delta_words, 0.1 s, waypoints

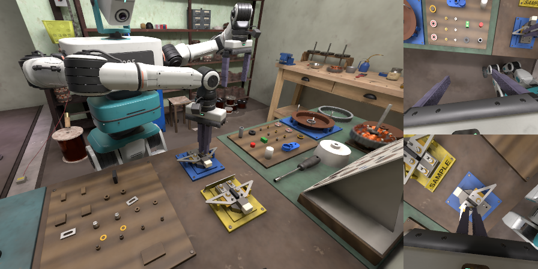R 18 402 556, 0 100 -1, -88 0 48, 10. L 154 226 842, 0 100 0, -74 0 -68, 128. Base. Camera 444, 1 52 85, 100 -2 0

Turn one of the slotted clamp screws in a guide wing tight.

R away 1 cw 2 close 3 L right 0 B499500500
